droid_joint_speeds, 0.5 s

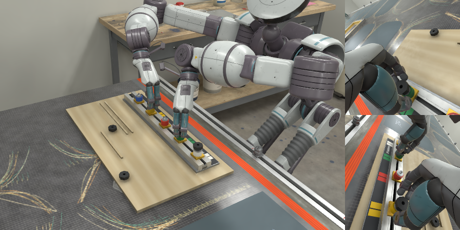R joints 142 53 -98 111 112 -53 -21, 691 -96 94, 2 2 -100, 27 96 3, 38, tips 21 29 153, 34 87 155, 9 88 154. L joints 150 35 -105 118 78 -106 132, 691 123 90, 1 1 -100, -57 -82 -1, 37, tips 21 -29 153, 33 -87 155, 9 -87 154. Torso joints 268. Base. Camera 1296 1041 806, -45 -73 -52, -85 52 1

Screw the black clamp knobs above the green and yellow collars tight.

[-0.20, -0.24, 0.22, -0.42, 0.55, -0.70, -1.32, 0.80, 0.000, 0.014, 0.000, 0.000, -0.019, 0.000, 0.000, -0.015, 0.000, 0.22, -0.31, -0.38, -0.45, 0.85, -0.05, 1.01, 0.79, 0.000, -0.016, 0.000, 0.000, 0.006, -0.002, 0.000, 0.013, 0.000, 0.000, 0.000, 0.000, 0.000]
